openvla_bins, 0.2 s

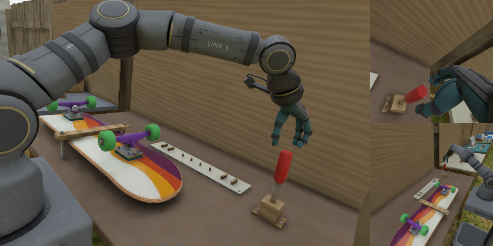R 246 45 525, -15 95 29, 94 5 33, 53, tips 13 8 105, 18 73 105, 3 74 105. Base. Camera 377, 14 -95 -28

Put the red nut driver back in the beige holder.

107 123 117 149 129 136 174 128 129 128 128 127 128 128 127 128 128 128 128
